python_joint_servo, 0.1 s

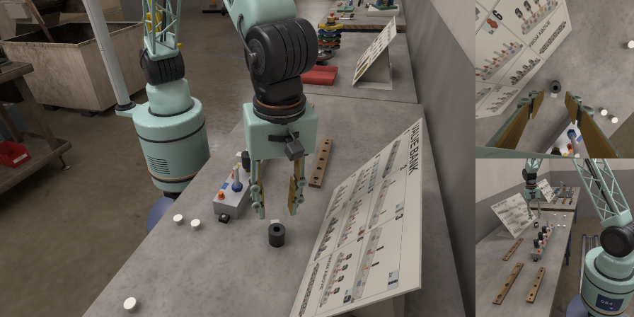R joints 127 34 101 1 46 23, -424 -604 115, 2 1 -100, -49 87 0, 58. Torso joints 37. Base. Camera -866 -736 582, 72 36 -59, 40 -91 -7
arm.servo_j([2.220, 0.596, 1.770, 0.013, 0.800, 0.396])
arm.gripper.move(0.058)
torso.move(0.037)
base.move(0.000, 0.000, 0.000)

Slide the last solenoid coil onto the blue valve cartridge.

arm.servo_j([2.220, 0.624, 1.789, -0.005, 0.729, 0.463])
